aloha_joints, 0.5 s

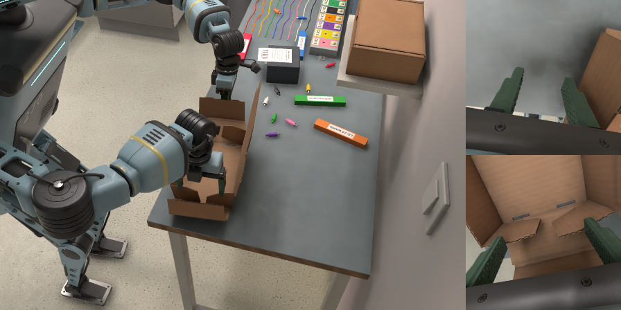R joints 115 25 -94 87 88 -84 -27, 548 -111 884, 1 0 -100, 100 -2 1, 97. L joints 109 47 -94 92 -88 74 -134, 540 241 844, 0 -17 -98, 3 -98 17, 48. Torso joints 404. Base. Camera 752 -746 1760, -12 65 -75, 98 19 0
[1.909, 0.819, -1.640, 1.613, -1.539, 1.290, -2.332, 0.44, 2.000, 0.443, -1.643, 1.520, 1.534, -1.472, -0.472, 0.89, 0.404, 0.000, 0.000, 0.000]

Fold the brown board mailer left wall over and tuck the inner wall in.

[1.912, 0.818, -1.639, 1.612, -1.538, 1.294, -2.332, 0.44, 1.981, 0.440, -1.655, 1.511, 1.525, -1.457, -0.477, 0.89, 0.403, 0.000, 0.000, 0.000]
